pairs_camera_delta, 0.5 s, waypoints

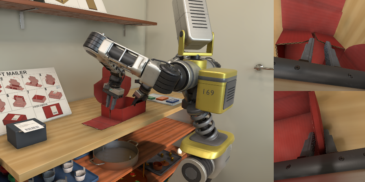R -18 92 1372, -48 75 46, 56 -14 82, 22. L -149 85 1179, -23 91 34, -79 -38 48, 25. Base. Camera 1274, 3 -98 -21

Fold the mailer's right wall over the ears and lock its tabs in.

R: position x=-1 y=+3 z=+3 rotation rx=+0.6 ry=+0.3 rz=-0.6 grip=-22 | L: position x=-1 y=+15 z=+1 rotation rx=-1.1 ry=+0.1 rz=-1.1 grip=+2 | base forward=+0 left=+0 turn_left=+0.0
